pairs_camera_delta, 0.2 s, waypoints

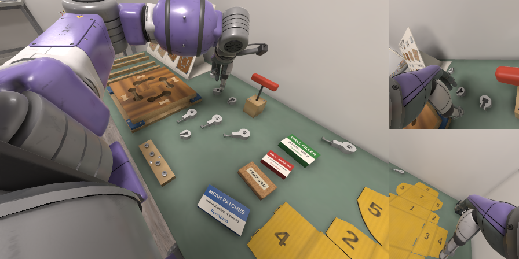R 386 297 -130, 0 66 76, 89 -34 30, 96, tips 15 -12 123, 21 106 124, 4 106 125, -13 107 122. L 98 -177 555, -3 65 76, 0 76 -65, 52, tips 15 -13 124, 24 -80 125, 6 -80 125, -10 -40 66. Base. Head 53 49. Camera 380, 0 -66 -76

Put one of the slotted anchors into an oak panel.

R: position x=+0 y=+0 z=+0 thumb thumb_x=+0 thumb_y=+0 thumb_z=+0 index index_x=+0 index_y=+0 index_z=+0 middle middle_x=+0 middle_y=+0 middle_z=+0 ring ring_x=+0 ring_y=+0 ring_z=+0 | L: position x=+39 y=+20 z=-4 rotation rx=-0.5 ry=+6.7 rz=+5.4 grip=+1 thumb thumb_x=+0 thumb_y=+0 thumb_z=+0 index index_x=+0 index_y=+0 index_z=+0 middle middle_x=+0 middle_y=+0 middle_z=+0 ring ring_x=+0 ring_y=+0 ring_z=+0 | base forward=+0 left=+0 turn_left=+0.0 | head pan=-0.1 tilt=+0.0
